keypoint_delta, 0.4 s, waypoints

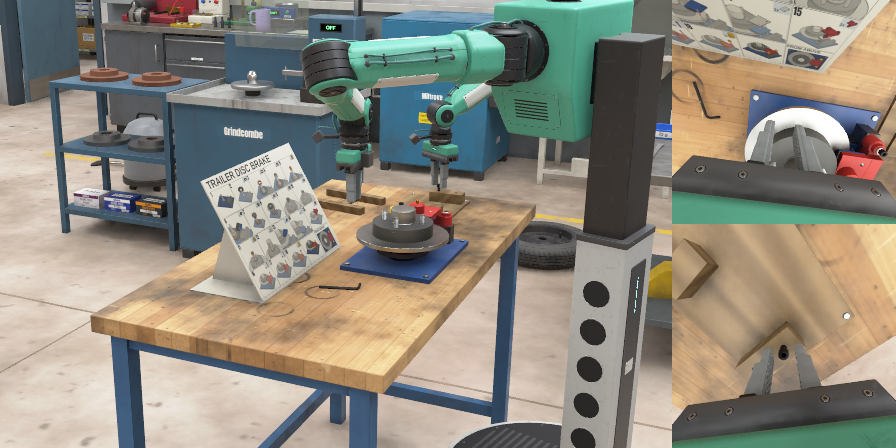R 312 746 2752, 0 100 0, -58 0 81, 28. L 46 640 2236, 0 100 0, 41 0 91, 24. Base. Camera 806, 0 30 95, 100 0 0

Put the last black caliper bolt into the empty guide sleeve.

R501499500482501522514501477 L500500500 B500500500
